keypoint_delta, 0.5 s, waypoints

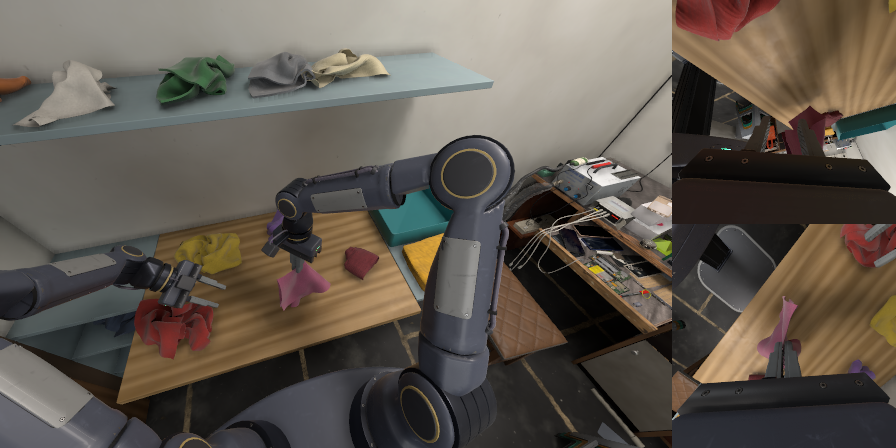R -102 554 359, -10 99 -9, -88 -5 47, 2. L -329 632 316, 67 74 4, 19 -22 96, 39. Base. Camera 1572, 0 73 68, 100 0 0

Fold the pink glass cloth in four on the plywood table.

R513486508480499497494499502 L498522493524461514548453520 B500500500
